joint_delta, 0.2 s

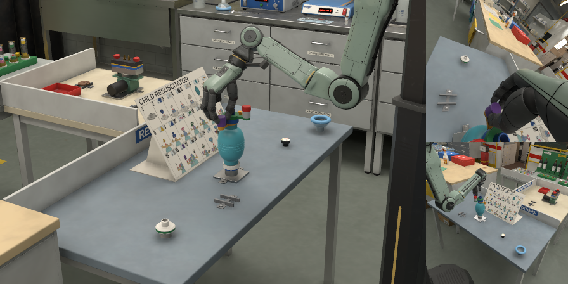R joints -17 5 112 30 -94 -48, 476 235 233, 0 0 -100, 30 95 -1, 20, tips 19 37 148, 31 76 150, 8 75 149, -14 49 74. Torso joints 771. Base. Camera -982 1617 994, 68 -62 -39, -68 -73 -2

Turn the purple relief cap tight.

R465454551400582680485t502516495i499492498m499494498r500500498 B500500500
